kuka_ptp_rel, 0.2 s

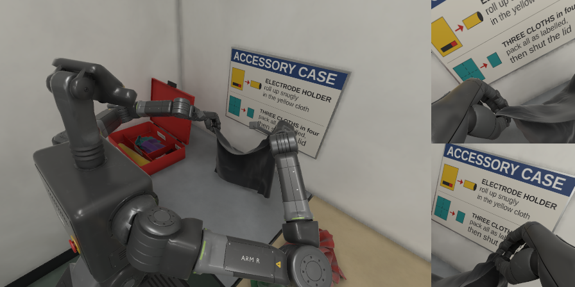R joints 69 52 -41 108 56 -56 44, 586 -192 1143, 44 42 -79, 86 8 51, 1, tips 16 43 122, 22 58 125, 4 59 125, -13 54 122, -27 56 109. L joints 87 41 -75 108 44 -67 71, 578 96 1052, 30 -23 -93, -95 5 -32, 0, tips 16 -43 122, 22 -56 125, 4 -56 124, -13 -52 122, -28 -54 109. Torso joints 275. Base. Camera -92 -469 1559, 64 54 -55, 67 -74 5

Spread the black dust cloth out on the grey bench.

R: PTP_REL {A1 -1.41, A2 0.59, A3 0.23, A4 -2.27, A5 3.14, A6 1.80, A7 -2.17}
R: GRIP(0.0)
L: PTP_REL {A1 1.94, A2 0.48, A3 -0.06, A4 -0.72, A5 -0.40, A6 -1.86, A7 -2.57}
